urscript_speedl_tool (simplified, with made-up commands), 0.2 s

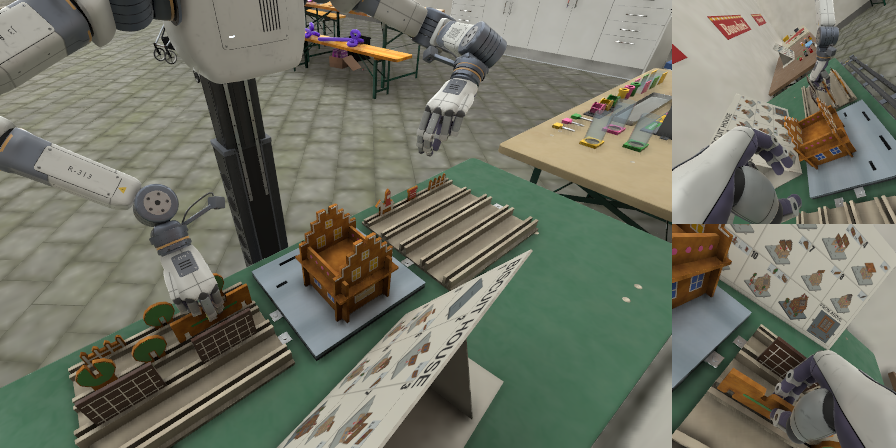R -262 550 431, 0 100 -1, 59 -1 -81, 2, tips 15 36 124, 24 53 126, 6 53 125, -10 40 60, -21 40 54. L 189 344 680, -14 98 -17, 61 22 76, 31, tips 15 -24 124, 24 -71 125, 6 -70 126, -10 -40 66, -21 -39 59. Base. Camera 618, -2 63 78, 100 4 0

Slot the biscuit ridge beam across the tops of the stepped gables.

right: speedl(in_tool([0.028, 0.009, -0.177, 0.00, 0.00, -0.16]), a=5)
right: rq_move(255)
right: set_thumb([0.000, 0.000, 0.000])
right: set_index([0.000, 0.000, 0.000])
right: set_middle([0.000, 0.000, 0.000])
right: set_ring([0.000, 0.002, -0.007])
right: set_little([-0.002, 0.004, -0.008])
left: speedl(in_tool([0.000, 0.000, 0.000, 0.00, 0.00, 0.00]), a=5)
left: rq_move(171)
left: set_thumb([0.000, 0.000, 0.000])
left: set_index([0.000, 0.000, 0.000])
left: set_middle([0.000, 0.000, 0.000])
left: set_ring([0.000, 0.000, 0.000])
left: set_little([0.000, 0.000, 0.000])
set_base([0.000, 0.000, 0.00])
